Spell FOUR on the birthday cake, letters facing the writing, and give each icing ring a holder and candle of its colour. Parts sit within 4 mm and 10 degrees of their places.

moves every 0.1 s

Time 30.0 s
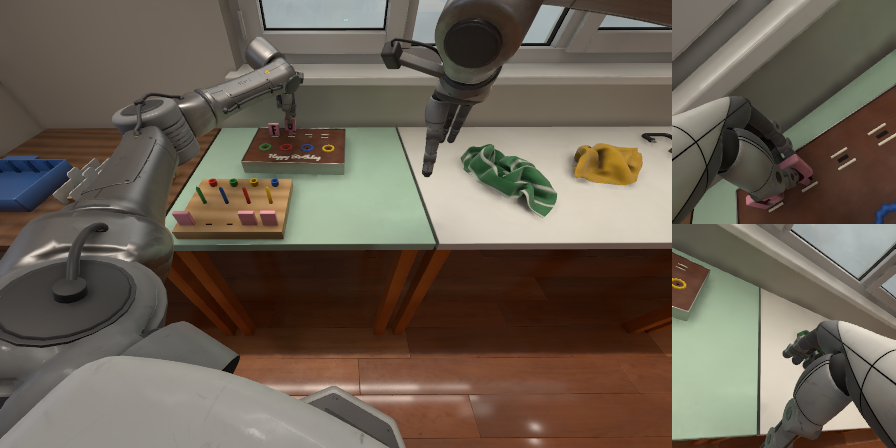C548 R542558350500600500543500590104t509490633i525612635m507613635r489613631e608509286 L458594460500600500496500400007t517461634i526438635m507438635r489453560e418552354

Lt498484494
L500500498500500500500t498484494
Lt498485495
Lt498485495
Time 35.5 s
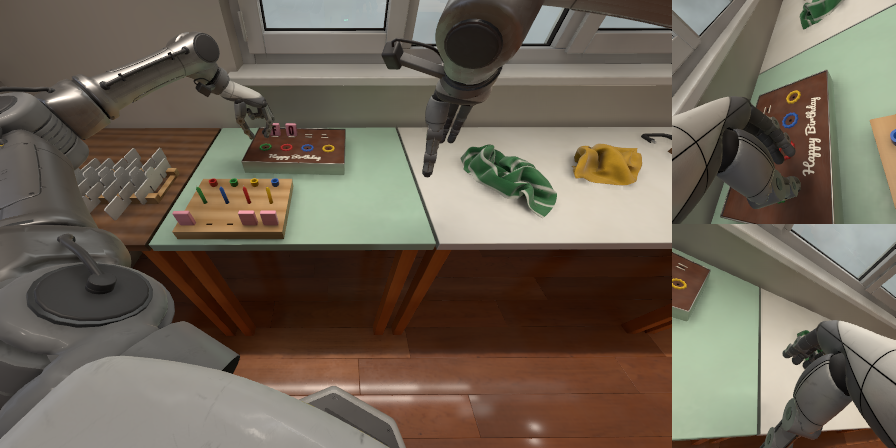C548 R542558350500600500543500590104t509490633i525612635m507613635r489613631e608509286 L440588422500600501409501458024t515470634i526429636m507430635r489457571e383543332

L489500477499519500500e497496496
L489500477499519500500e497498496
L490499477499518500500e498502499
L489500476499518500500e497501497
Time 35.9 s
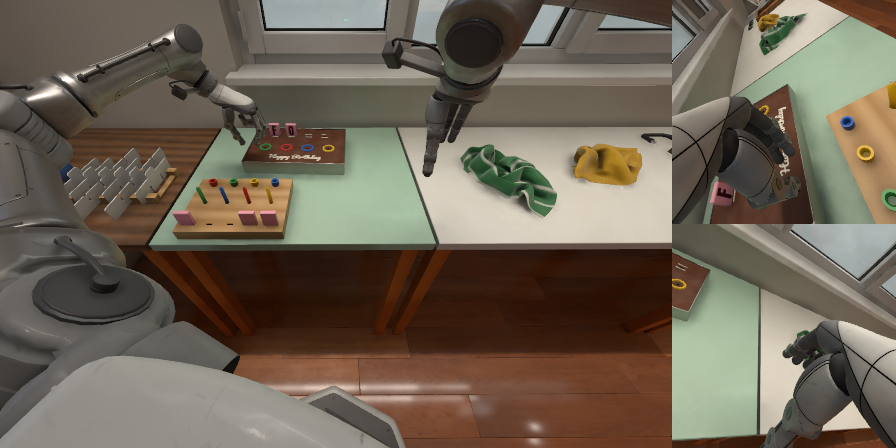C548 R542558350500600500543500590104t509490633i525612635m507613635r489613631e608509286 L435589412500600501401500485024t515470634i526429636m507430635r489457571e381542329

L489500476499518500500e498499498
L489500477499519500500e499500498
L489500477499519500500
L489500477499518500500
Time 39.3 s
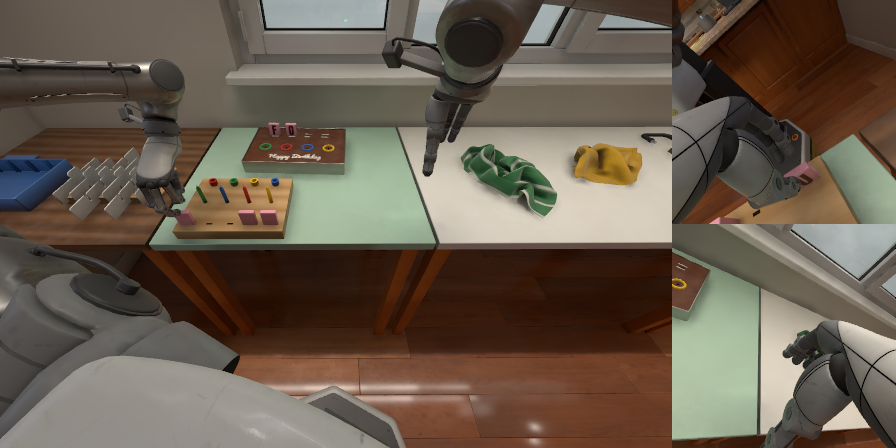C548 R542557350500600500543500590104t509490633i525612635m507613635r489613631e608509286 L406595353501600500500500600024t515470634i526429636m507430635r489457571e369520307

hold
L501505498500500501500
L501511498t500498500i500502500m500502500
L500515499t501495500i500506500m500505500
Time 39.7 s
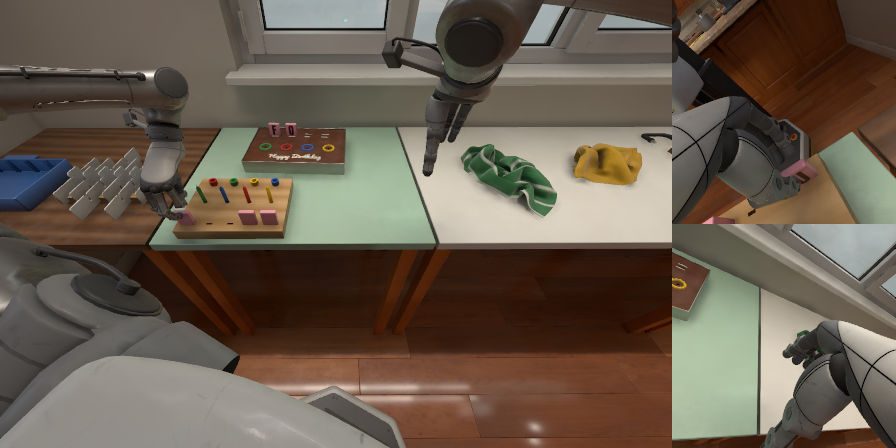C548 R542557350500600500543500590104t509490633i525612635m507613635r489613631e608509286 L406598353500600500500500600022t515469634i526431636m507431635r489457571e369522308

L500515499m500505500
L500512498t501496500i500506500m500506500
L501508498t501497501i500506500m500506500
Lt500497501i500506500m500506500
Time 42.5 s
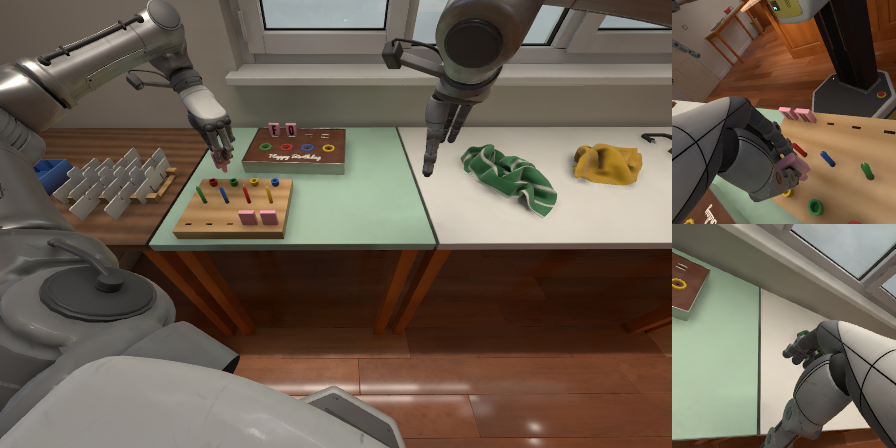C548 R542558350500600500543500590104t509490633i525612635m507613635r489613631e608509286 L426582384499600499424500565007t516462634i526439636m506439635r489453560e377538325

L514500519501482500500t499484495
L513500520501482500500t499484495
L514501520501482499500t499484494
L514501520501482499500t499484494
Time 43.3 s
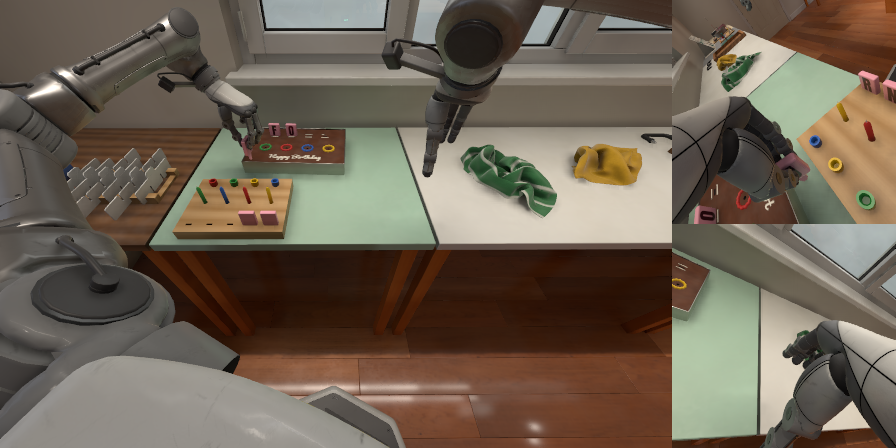C548 R542558350500600500543500590104t509490633i525612635m507613635r489613631e608509286 L439584404500600499401500511007t516462634i526439636m506439635r489453560e382542331

L514501519501482500500t498484495m500507497e507504508
L514501520501482500500t498484494e507506507
L513502520501482500500t498484494
L513502519502482500500t498484495
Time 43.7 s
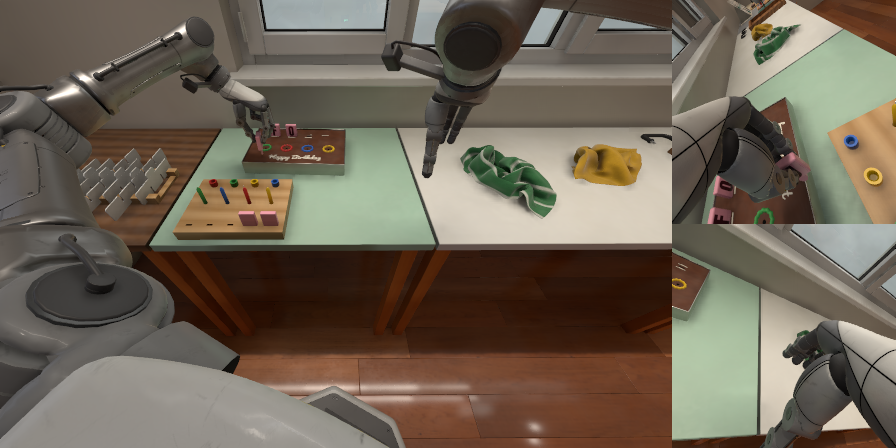C548 R542558350500600500543500590104t509490633i525612635m507613635r489613631e608509286 L445586414500600498401500483007t516462634i526439636m507439635r489453560e385544333

L514502519502482500500t498484495
L514501519501482500500t498484495
L514501519501482501500t497484495
L514501519501482501500t497484494
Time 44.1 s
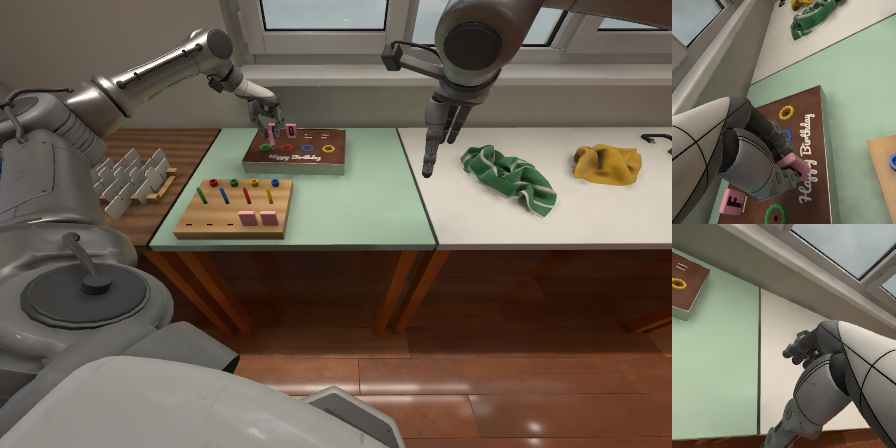C548 R542558350500600500543500590104t509490633i525612635m507613635r489613631e608509286 L450587423500600498410499457007t516462634i526439636m507439635r489453560e388545336

L514502520501482500500t497484494
L514502519501482500500t497484494
L513502519502481501500t497484495
L513502519502482501500t497484495
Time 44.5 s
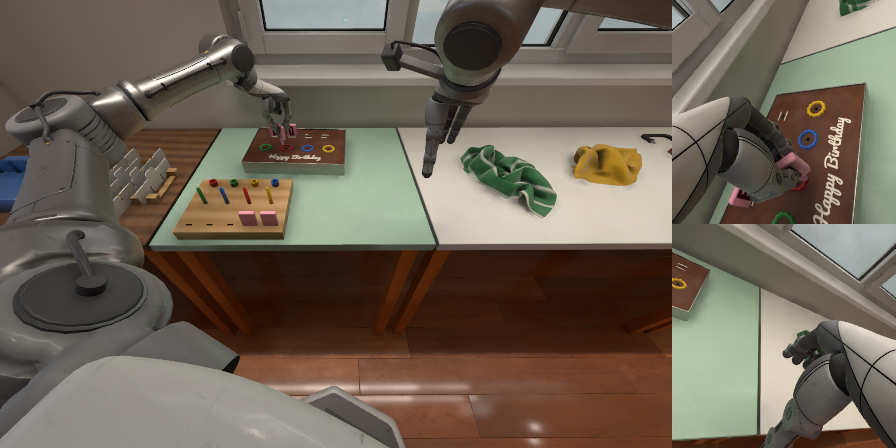C548 R542558350500600500543500590104t509490633i525612635m507613635r489613631e608509286 L456588431500600498423499436007t516462634i526439636m507439635r489453560e393547340

L514501520501482500500t497484495e518504513
L514502520501482500500t497484494e520504514
L514501519501482501500t497484494e521504513
L514501519501482501500t497484494
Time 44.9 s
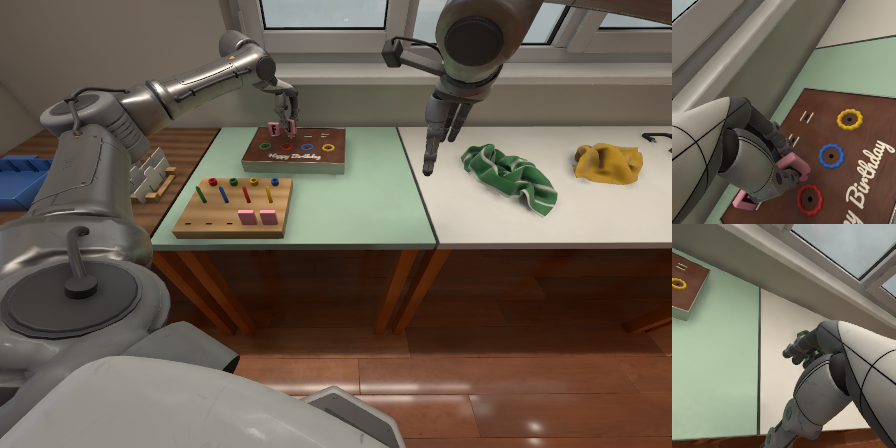C548 R542557350500600500543500590104t509490633i525612635m507613635r489613631e608509286 L461589440501600498443499418007t516462634i526439636m507439635r489453560e401548345

L514502519501482501500t496484495
L513504519501482501500t496484495
L513503519502482501500t496484495
L513504519501481501500t496484494
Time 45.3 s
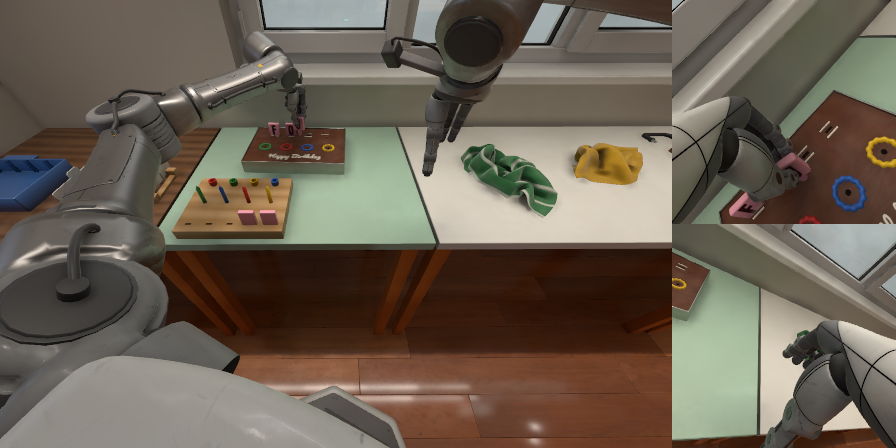C548 R542557350500600500543500590104t509490633i525612635m507613635r489613631e608509286 L468591451501600499472499404007t516462634i526439636m507439635r489453560e411550351

L514504519501482501500t496484494
L513506517501484501500t496484494
L510506514501486501500t496484495
L506505509501491501500t496484495
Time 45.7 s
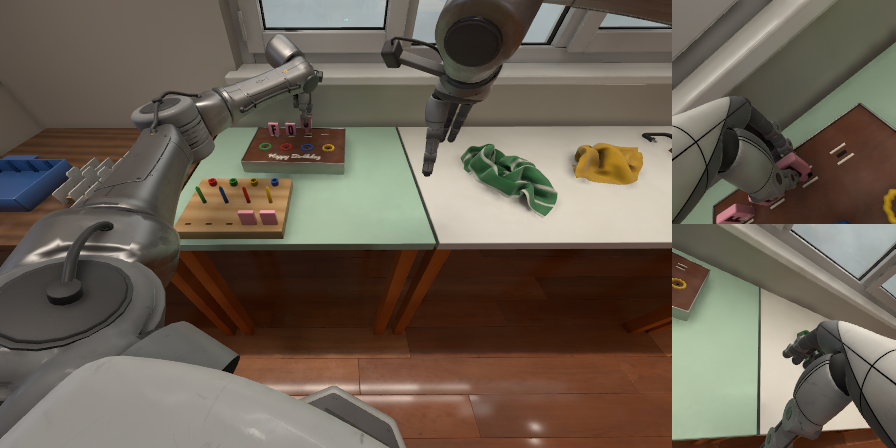C548 R542557349500600500543500590104t509490633i525612635m507613635r489613631e608508285 L473594458501600499494499400007t516462634i526439636m507439635r489453560e425552356

L503502502501496501500t496484495
Lt495484494
Lt495484494
Lt495484494
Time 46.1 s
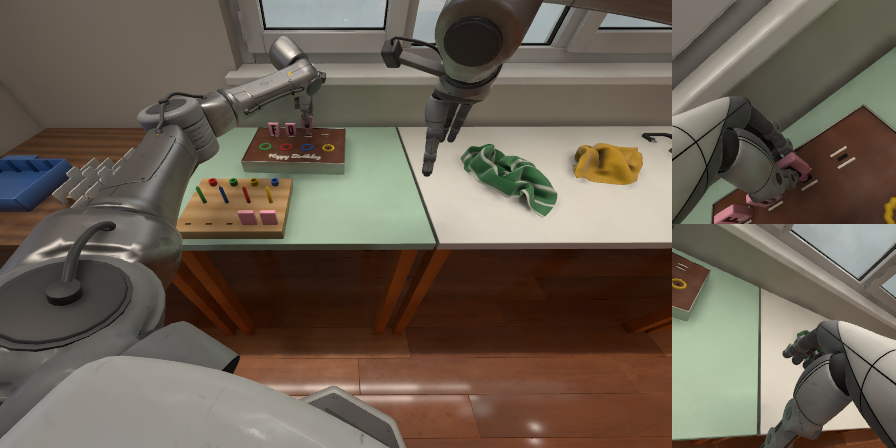C548 R541557349500600500543500590104t509490633i525612635m507613635r489613631e608508286 L473594459500600500496500400007t516462634i526439636m507439635r489453560e427553356

L500500499t495484495
L499501499t495484495
L499502499t495484494
L500503499t495484494i499508497
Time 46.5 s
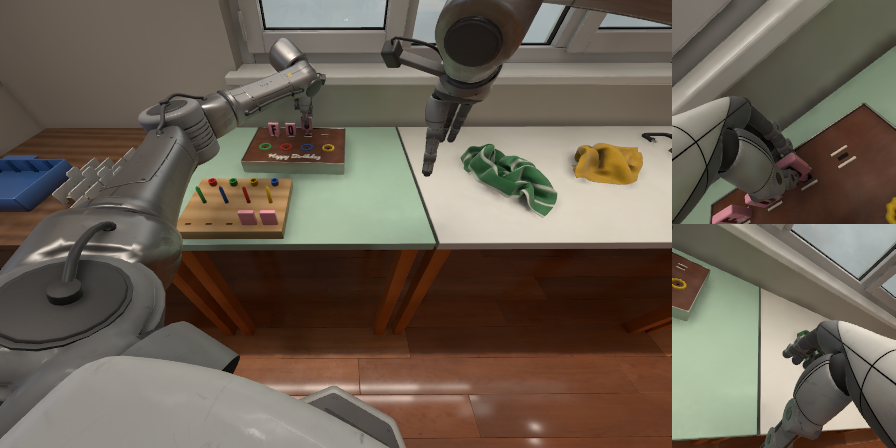C548 R542557350500600500543500590104t509490633i525612635m507613635r489613631e608508286 L473595459500600500496500400007t516462634i526439636m507439635r489453560e427553356

L500504498t495484494
L500504498t495484494
L500503498t495484494
L501504498t495484494
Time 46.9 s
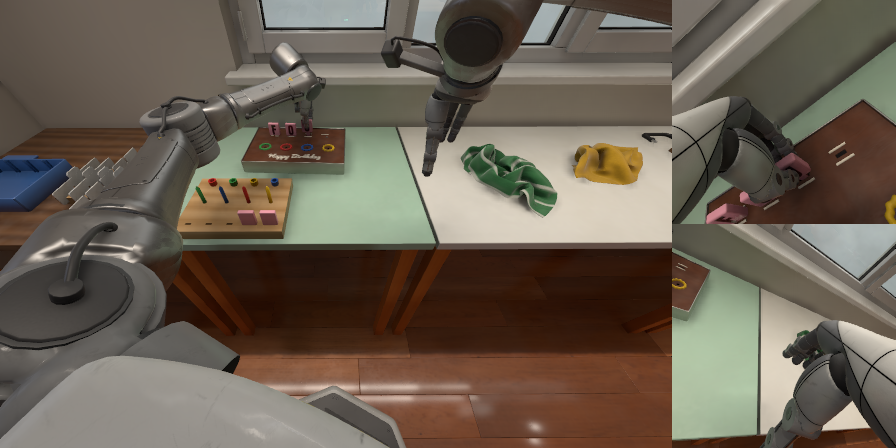C548 R542557350500600500543500590104t509490633i525612635m507613635r489613631e608508286 L473598459500600500496500400007t516463634i526439635m507439635r489453560e427555356

L501504498t494484494
L500504498t494484494
L500505498t494484494
L500504498t494484494
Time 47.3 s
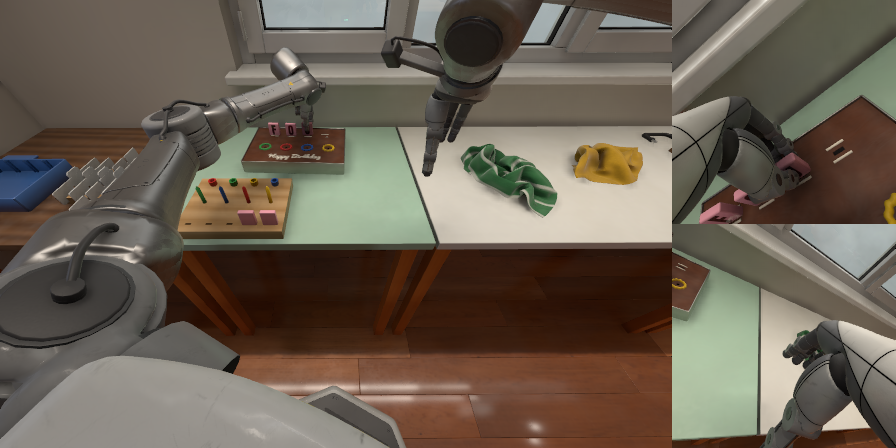C548 R542557350500600500543500590104t509490633i525612635m507613635r489613631e608508286 L473600459500600500496500400007t516463634i526439635m507439635r489453560e427556356

L500502498t494484495
Lt494484495
Lt494484495
Lt494484494
Lt495488496i498506498m500505497
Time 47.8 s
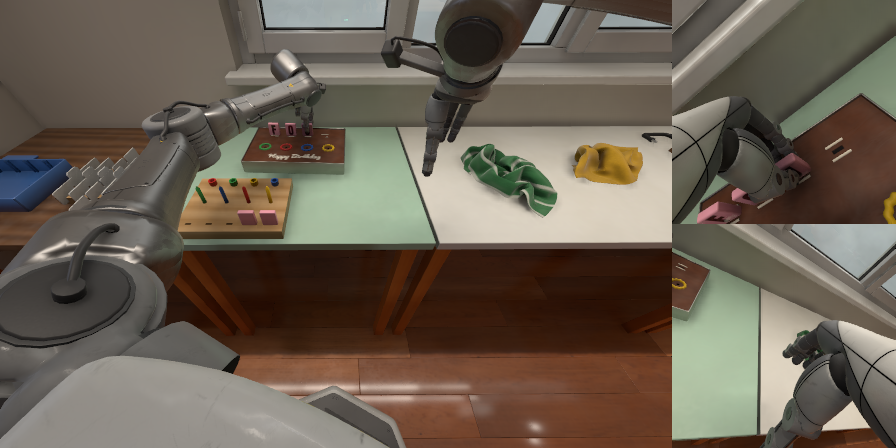C548 R542557350500600500543500590104t509490633i525612635m507613635r489613631e608508286 L473601459500600500496500400007t516463634i526439635m507439635r489453560e427556356

Lt498496499i499502499m500502499
L501500498t500501500i500499500m500499500
hold
L500499499t500501500i500499500m500499500
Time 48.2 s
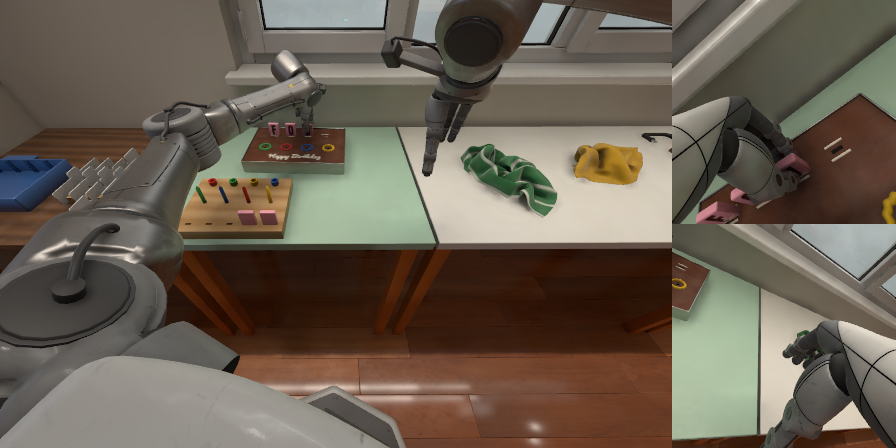C548 R542557350500600500543500590104t509490633i525612635m507613635r489613631e608508286 L473601459500600500496500400011t516465634i526438636m507438635r489453560e427557356

Li500499500m500499500
Lt500503500i500497500m500497500
Lt499505500i500494500m500494500r500501503
L501494498t500502500i500496500m500496500r500502505
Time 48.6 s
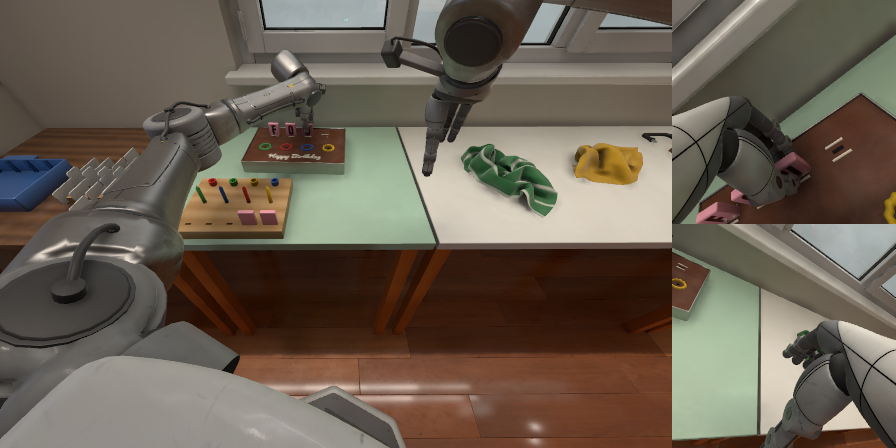C548 R542557350500600500543500590104t509490633i525612635m507613635r489613631e608508286 L473601459500600500496500400019t515468634i526433635m507433635r489454562e427557356

L500484497t499504500i500495500m500495500r500503507
L500477496500502500500t500502500r500502506
L500476494500507500500t500501500r500501505
L499477490501511500500e489488498
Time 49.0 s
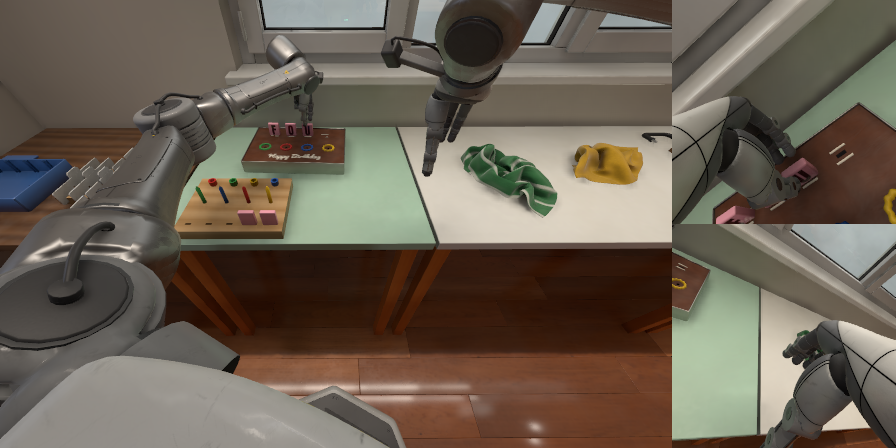C548 R542557349500600500543500590104t509490633i525612635m507613635r489613631e608509286 L473592458500600500489500401024t515470634i526430635m507430635r489456570e425553356

L498480486501515500500r500500502
L497484482500518500500
L498488479499518499500
L498491478499518499500
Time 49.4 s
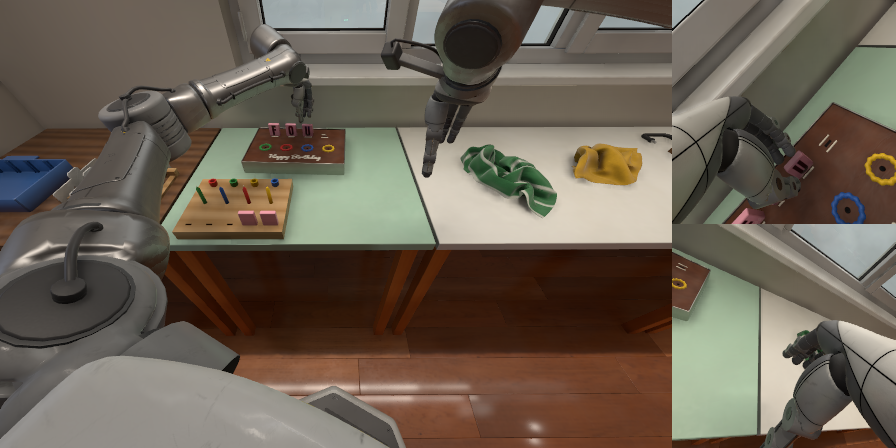C548 R542558350500600500543500590104t509490633i525612635m507613635r489613631e608509286 L472587450500600500464500407024t515470634i526430635m507430635r489456571e416550353

L497494477500519500500
L497495477500519500500
L497497476499518500500
L497498476499518500500
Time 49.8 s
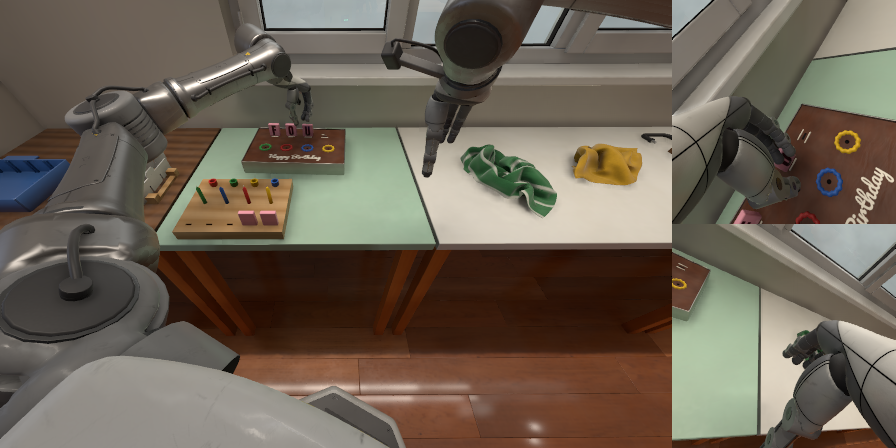C548 R542558350500600500543500590104t509490633i525612635m507613635r489613631e608509286 L471586440500600501439500420024t515470634i526430635m507430635r489456571e406548349

L497500476499518499500
L497500476499518499500
L496500476500518500500
L497501476500519500500e491498495
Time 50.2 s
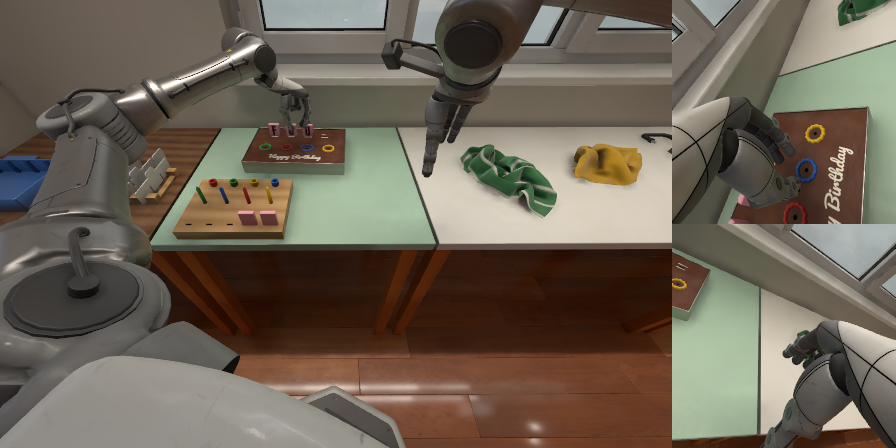C548 R542558350500600500543500590104t509490633i525612635m507613635r489613631e608509286 L469586431500600501420501440024t515470634i526430635m507430635r489456571e399548345

L497501476499519500500
L497500477499518500500
L497500477499518500500
L497501476499518500500
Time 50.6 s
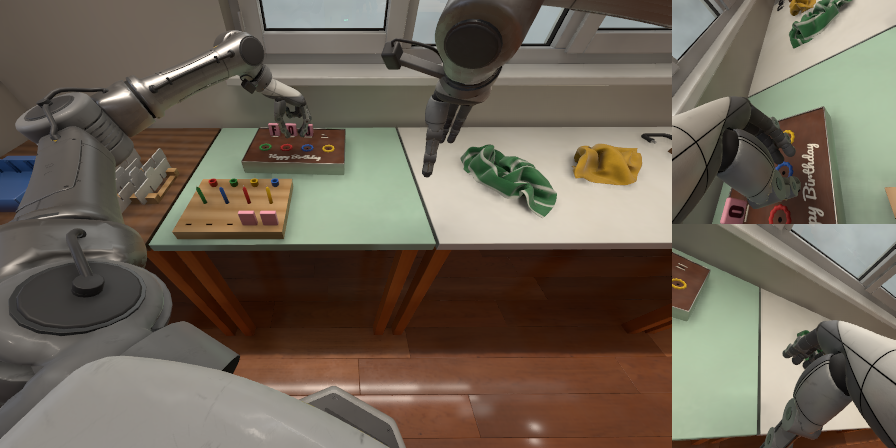C548 R542558350500600500543500590104t509490633i525612635m507613635r489613631e608509286 L468587421500600501407500464024t515470634i526430635m507430635r489456571e395547342

L497500476499518500500
L497501476499519500500
L497501476499519500500
L497501476499518500500
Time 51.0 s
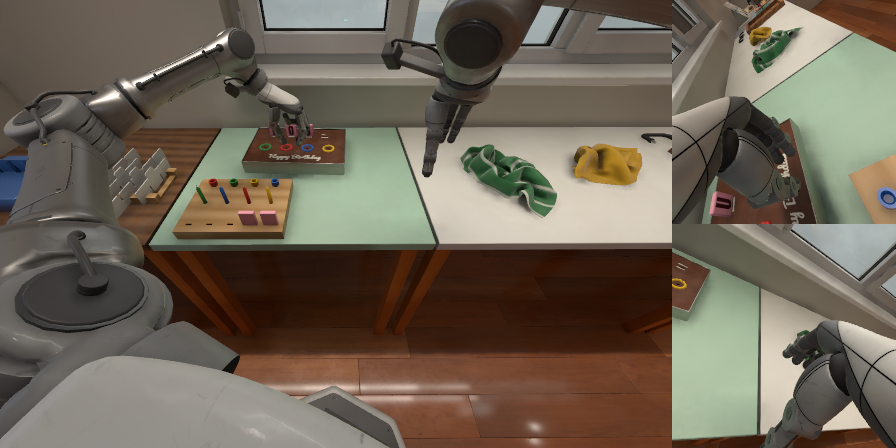C548 R542558350500600500543500590104t509490633i525612635m507613635r489613631e608509286 L466587411500600501400500492024t515470634i526430635m507430635r489456571e392547340

L497500477499518500500
L497500476499519500500
L497501476499518500500e500499501
L497501476499518500500
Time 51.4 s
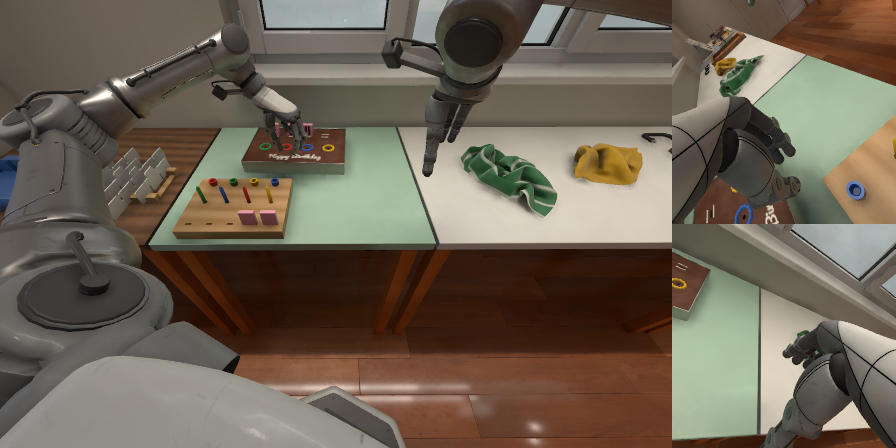C548 R542557350500600500543500590104t509490633i525612635m507613635r489613631e608508286 L465588401500600500402500519024t515470634i526430635m507430635r489456571e391546339

L497500476500518500500
L497500477500518500500
L497501477499519500500
L497501476499519501500
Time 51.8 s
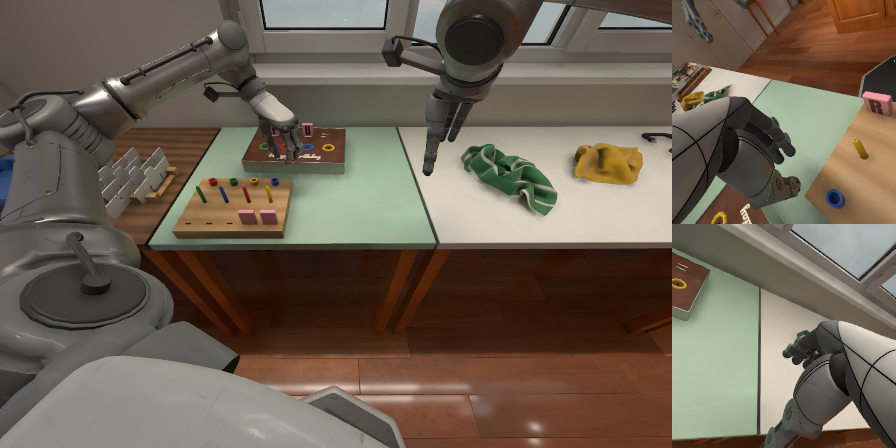C548 R542557350500600500543500590104t509490633i525612635m507613635r489613631e608508286 L463588391501600500411501546024t515470634i526430635m507430635r489456571e390547338

L497501476499518501500
L497500476499518500500
L497500476499518500500
L497501476499518501500
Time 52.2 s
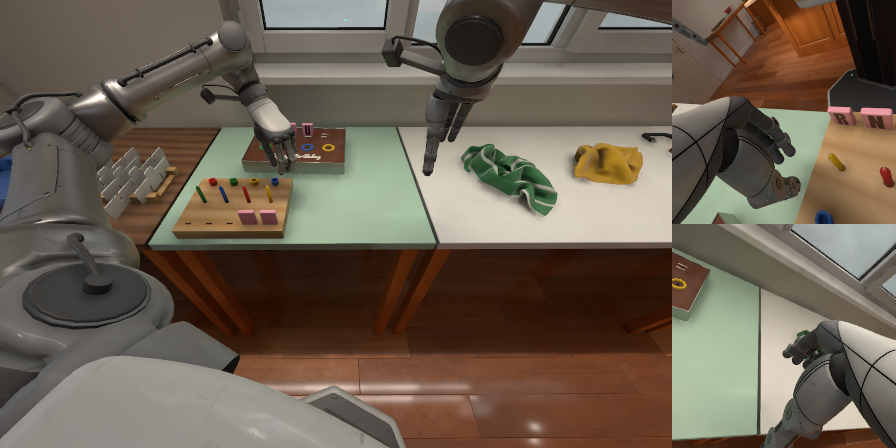C548 R542557350500600500543500590104t509490633i525612635m507613635r489613631e608509286 L462588381501600500427500568024t515470634i526430635m507430635r489456571e389547337

L497501477500518501500
L498501477500519500500
L498501477499518500500
L497501476499518500500e501500501
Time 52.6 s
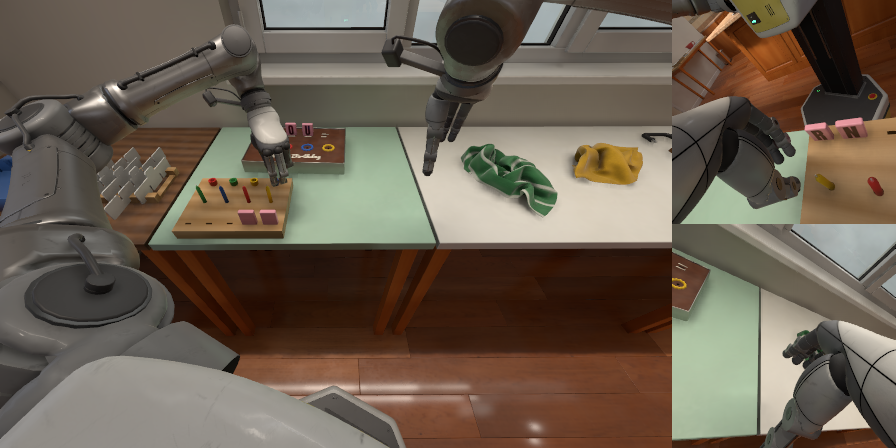C548 R542557350500600500543500590104t509490633i525612635m507613635r489613631e608509286 L461589372500600500449500586024t515470634i526430635m507430635r489456571e388548337

L497502476500518500500
L497502477500518501500
L498502477499518501500
L498503477499518500500
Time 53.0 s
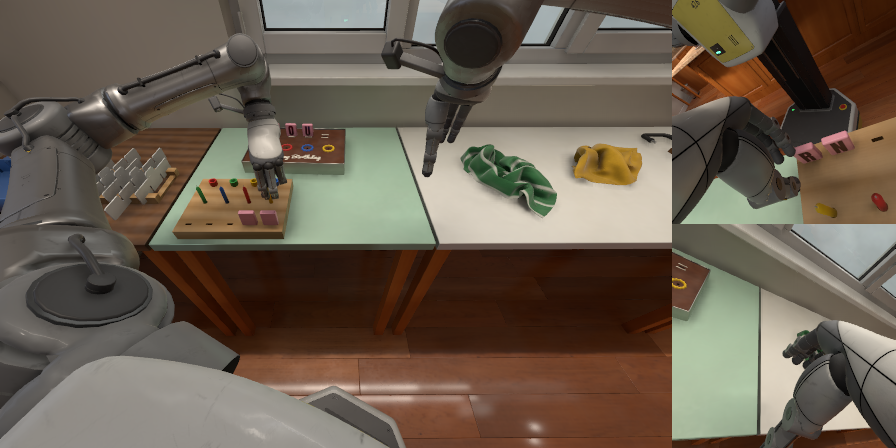C548 R542558350500600500543500590104t509490633i525612635m507613635r489613631e608509286 L459591362500600500475500597024t515470634i526430635m507430635r489456571e388548337

L497504477500518500500e500499501
L497505479500517500500e501495501
L498506482499514500500e502496501
L499506487499509500500
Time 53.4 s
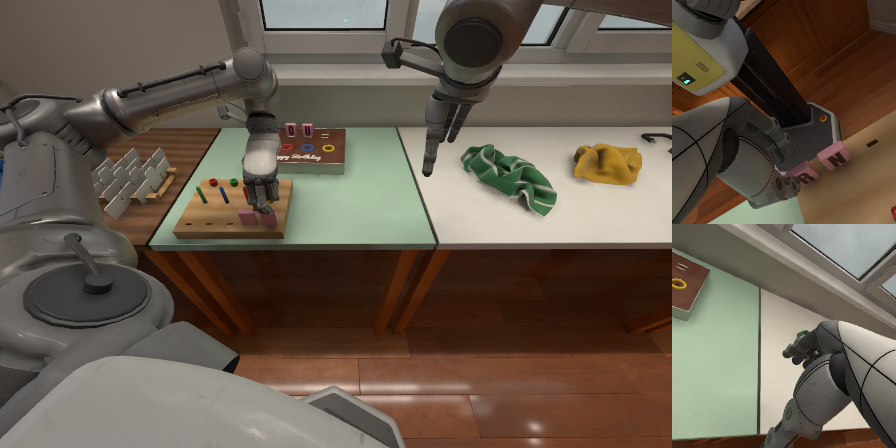C548 R542558350500600500543500590104t509490633i525612635m507613635r489613631e608509286 L458594354500600500498500600024t515470634i526430635m507430635r489456571e388546336

L500503494500504500500
hold
hold
L500505499
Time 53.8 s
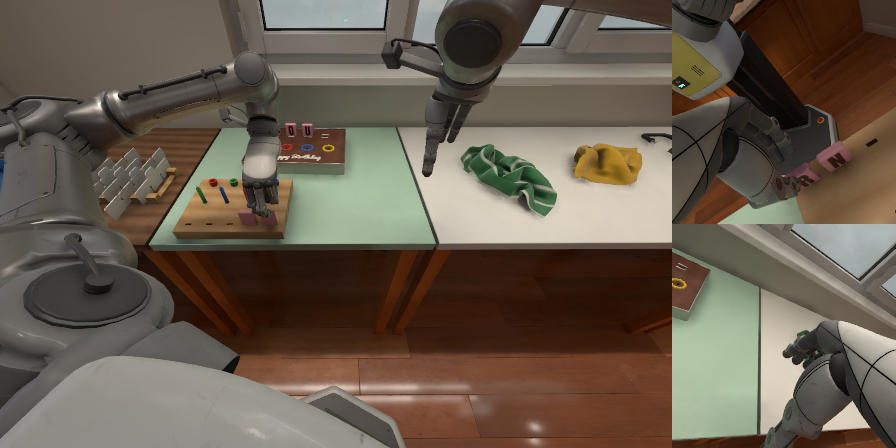C548 R542558350500600500543500590104t509490633i525612635m507613635r489613631e608509286 L458595353500600500500500600024t515470634i526430635m507430635r489456571e388547336

L500512499500500501500t500499500i500502500m500502500
L501516499t501495500i500505500m500505500
L501516499i500505500m500505500
L500512498t501496500i499506500m500505500
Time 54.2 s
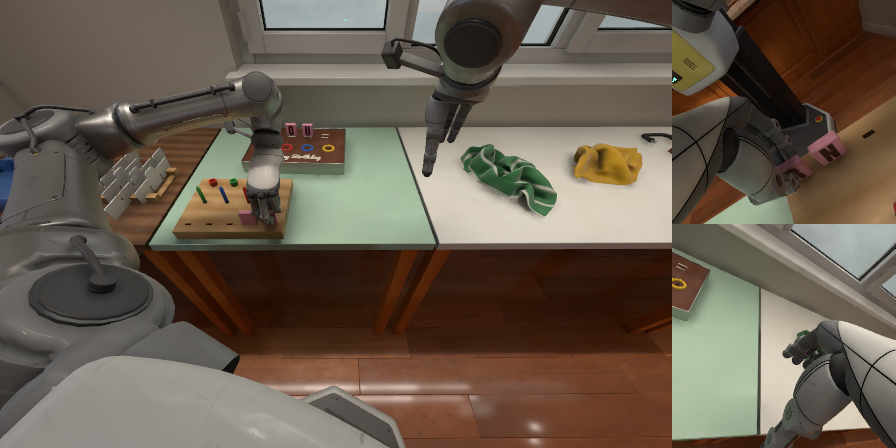C548 R542558350500600500543500590104t509490633i525612635m507613635r489613631e608509286 L458602353499600499500501600015t516465634i526434636m507434635r489456571e388550336

L500507498t501496500i499506500m500505500
L500503499i500506500m500505500
Lt500499501i500506500m500506500
Lt500497499i500502499m500502499
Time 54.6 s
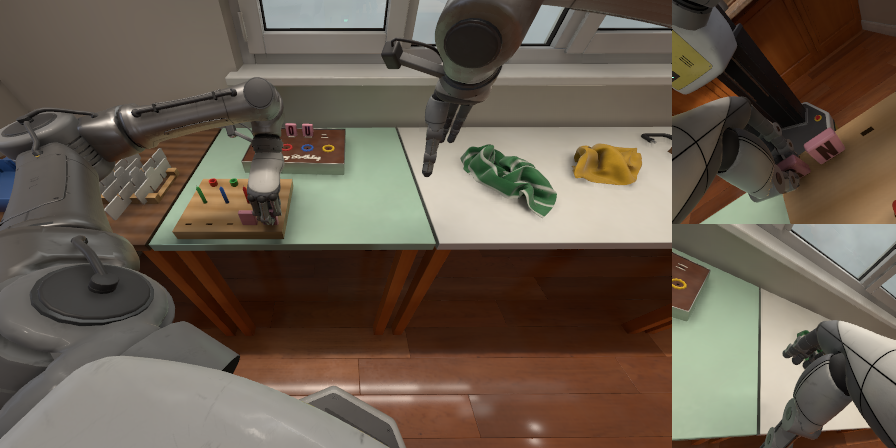C548 R542558350500600500543500590104t509490633i525612635m507613635r489613631e608509286 L458604353500600499500501600009t516465635i526440636m507439636r489456571e388551337

L501500499t501489496i499504497m499503497r500500498
L501499499t502482493i498506496m499505496r500500497
L500490499t502483494i498508497m499507497r500500497
L501480501t501485495i498509497r500500497
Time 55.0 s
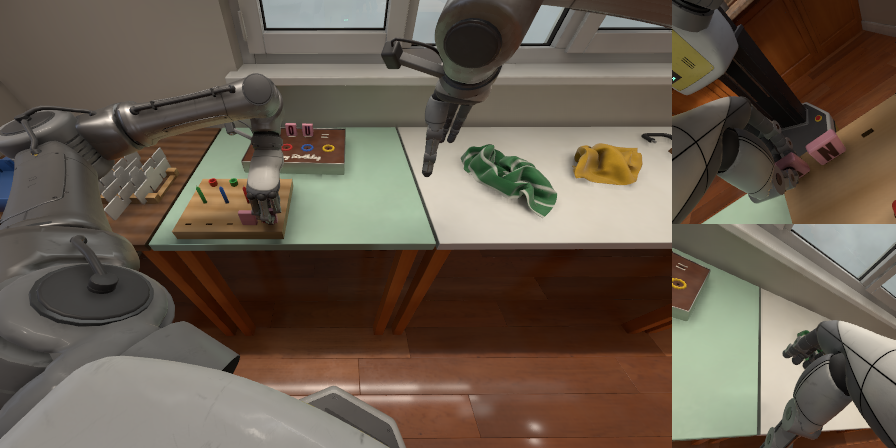C548 R542558350500600500543500590104t509490633i525612635m507613635r489613631e608509286 L458601353500600499500501600007t517462633i526439635m506438635r489456568e388550336

L504477511t501485495r500500497e509490508
Re499501501 L507479521500499500500t501485495r500500497e514487512
L508487523500495500500t501485495r500499497e514492511
L507494520501491500500t501485495r500499497
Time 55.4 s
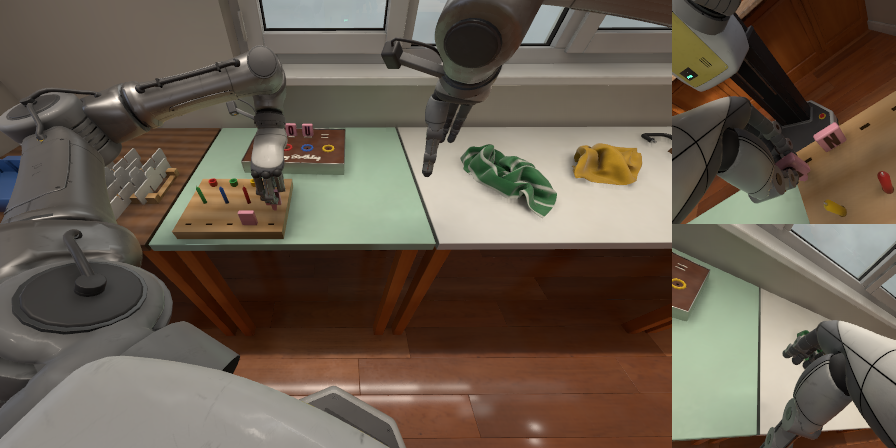C548 R542558350500600500543500590104t509490633i525612635m507613635r489613631e608509286 L460594362500600499495501600007t517462634i526439635m506439635r489456564e392546340

L506497518501487500500t501485495r500499497
L505498518501483500500t501485495
L506498518501481500500t501485495r500499498
L506498518500482500500t501485495
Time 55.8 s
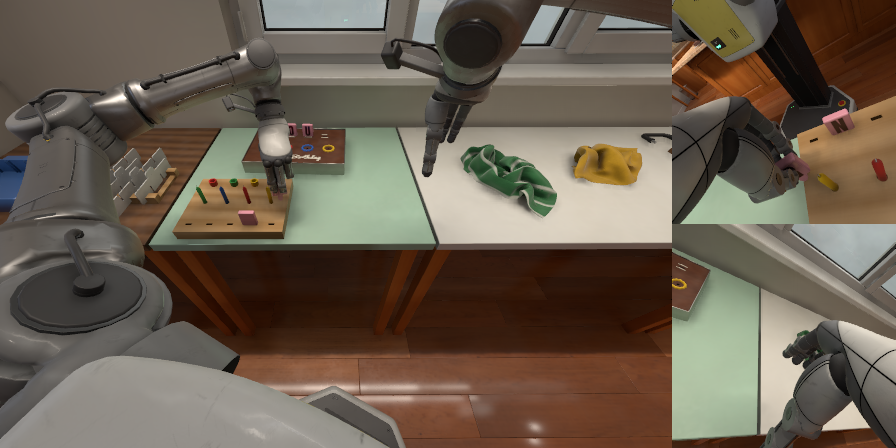C548 R542558350500600500543500590104t509490633i525612635m507613635r489613631e608509286 L463594371500600499469500595007t517462634i526439635m506439635r489455561e394546341

L506498518500482500500t501485495r500498499
L506499518501482500500t501485495
L506498518501482500500t501485495
L506498518501482500500t500485495
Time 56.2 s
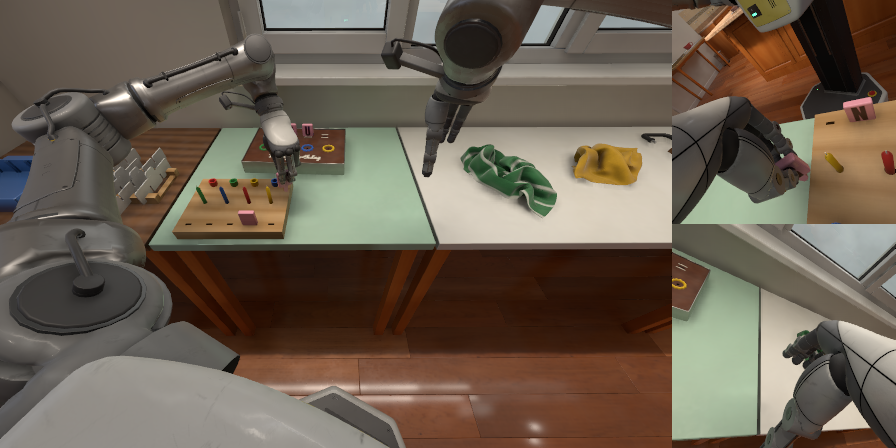C548 R542558350500600500543500590104t509490633i525612635m507613635r489613631e608509286 L465593379499600499444500583007t517462634i526439635m506439635r489453560e395547342

L506498518501482500500t500485495
L506498518501482500500t500485495
L506498518501482499500t500485495
L506498518501482499500t500485495
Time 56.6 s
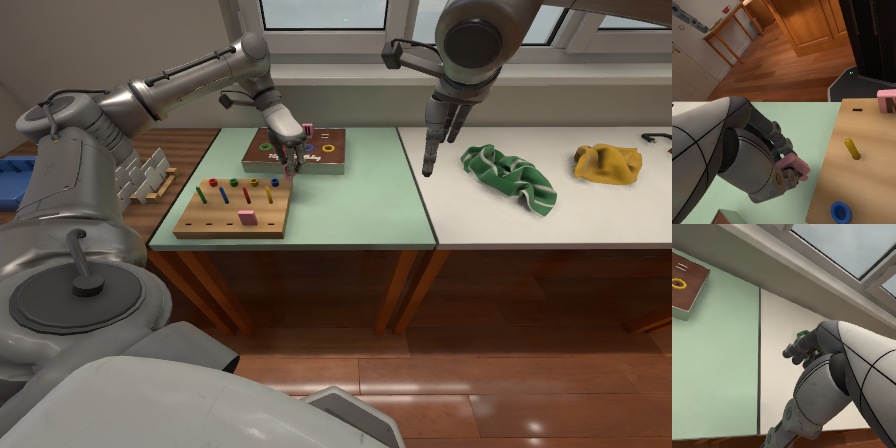C548 R542558350500600500543500590104t509490633i525612635m507613635r489613631e608509286 L468593388500600499424500565007t517462634i526439635m506439635r489453560e395547342

L506498518501482500500t500485495
L506498519501482500500t500485495
L506498518501482500500t500485495
L506498518501482500500t500485495
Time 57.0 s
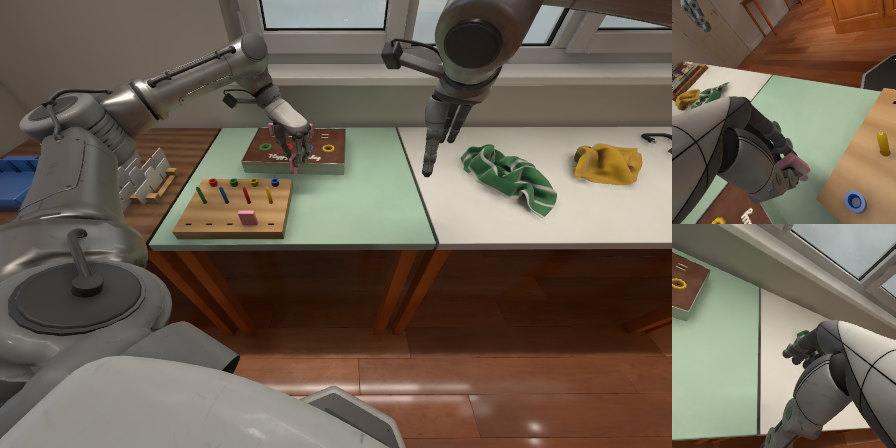C548 R542558350500600500543500590104t509490633i525612635m507613635r489613631e608509286 L470593397500600499409500541007t517462634i526439635m506439635r489453560e396547342

L506498518501482500500t500485495
L506499518501482500500t500485495
L506499517501482500500t500485495
L506498517501482500500t500485495
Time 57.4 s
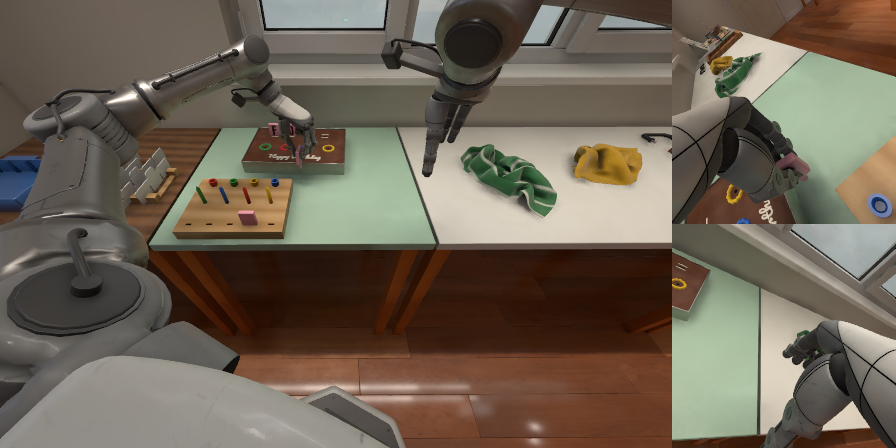C548 R542558350500600500543500590104t509490633i525612635m507613635r489613631e608509286 L473593406500600499401500514007t517462634i526439635m506439635r489453560e397547343

L506498518501482500500t500485495
L506499518501482500500t499485495
L507499518501482500500t499485495
L507498518501482500500t499485495e505498504
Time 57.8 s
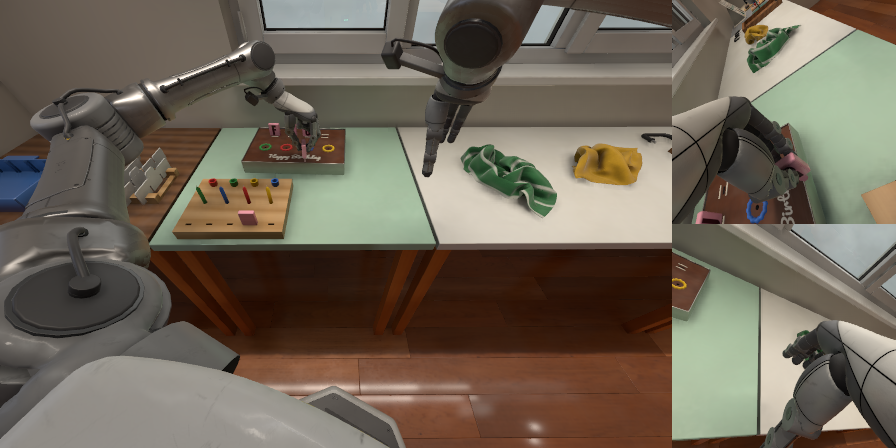C548 R542558350500600500543500590104t509490633i525612635m507613635r489613631e608509286 L476593414500600499401499486007t517462634i526439635m506439635r489453560e398548344

L506498518501482500500t499485495e506498505
L506498517501482500500t499485495e507499505
L506499517501482500500t499485495
L506498518501482500500t499485495
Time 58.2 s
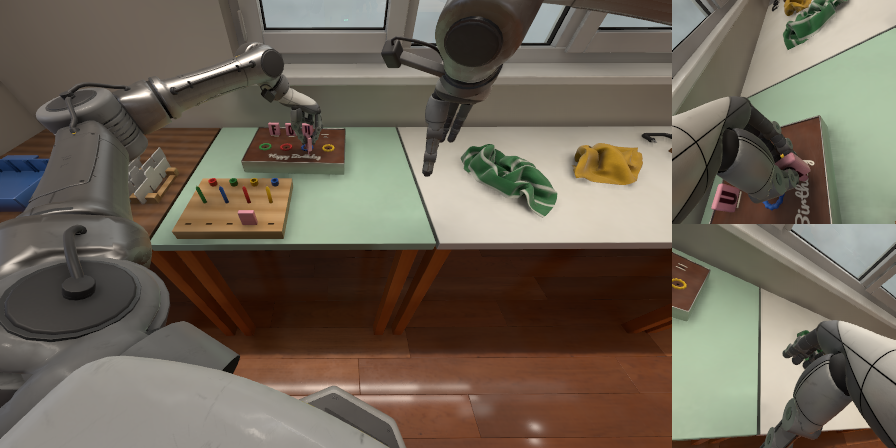C548 R542557350500600500543500590104t509490633i525612635m507613635r489613631e608508286 L478592422500600499407499463007t517462634i526439635m506439635r489453560e400546345

L507498518501482500500t499485495
L507498518501482500500t499485495
L506499518501481500500t499485495
L506499518501481501500t499485495
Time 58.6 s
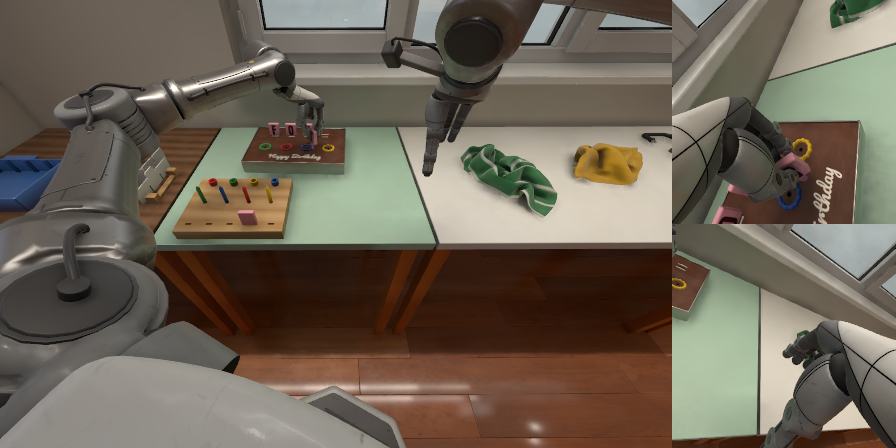C548 R542557350500600500543500590104t509490633i525612635m507613635r489613631e608508286 L480592432500600499423499436007t517462634i526439635m506439635r489453560e405547348

L507499518501482501500t499485495
L507499518501482500500t499485495
L506499517501482500500t499485495
L506499517501482501500t499485495
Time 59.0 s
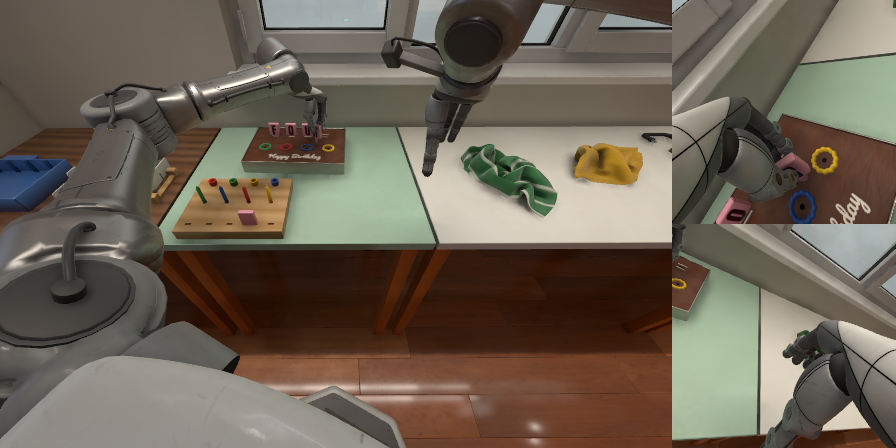C548 R542557350500600500543500590104t509490633i525612635m507613635r489613631e608508286 L483592440500600499444500417007t517462634i526439635m506439635r489453560e411548351

L506499518501482501500t498485495
L507499518501482501500t498485495
L507500518501482501500t498485495e528501510
L506501518500481501500t498485495
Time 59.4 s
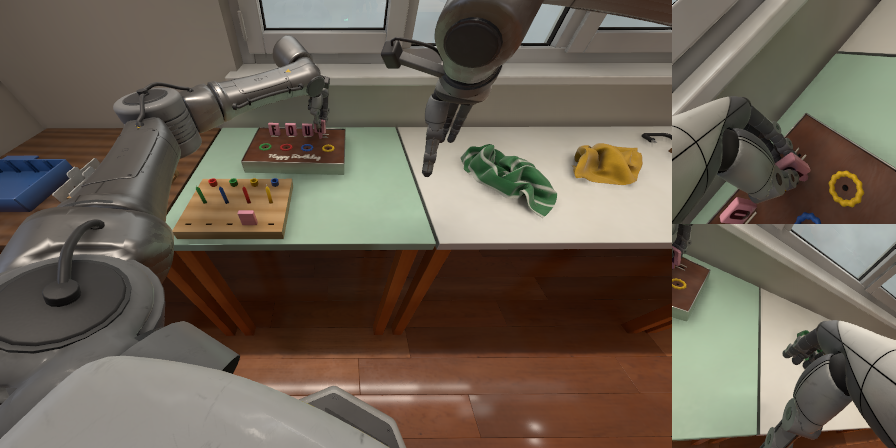C548 R542558350500600500543500590104t509490633i525612635m507613635r489613631e608509286 L485593449500600499469499405007t516462634i526439635m506439635r489453560e421549355

L506500517501481500500t498485495
L507501517501482501500t498485495
L506503515501485501500t498485495
L505505512500489501500t498485495
